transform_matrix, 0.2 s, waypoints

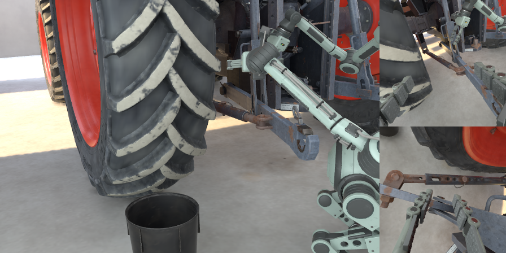R 574 -326 627, 51 5 -86, 55 -79 28, 44. L 517 131 712, 30 -93 -21, -95 -30 -1, 116. Camera 279 1309 885, 34 -90 -29, -94 -34 -4
right matrix: 0.665 0.549 0.507 0.574 0.614 -0.788 0.048 -0.326 0.425 0.279 -0.861 0.627; gripper: 0.044
left matrix: 0.053 -0.953 0.299 0.517 -0.201 -0.303 -0.931 0.131 0.978 -0.011 -0.208 0.712; gripper: 0.116

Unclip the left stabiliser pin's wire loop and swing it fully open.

right matrix: 0.686 0.599 0.413 0.609 0.669 -0.742 -0.034 -0.307 0.287 0.300 -0.910 0.619
left matrix: 0.053 -0.953 0.298 0.517 -0.199 -0.303 -0.932 0.131 0.978 -0.010 -0.206 0.712
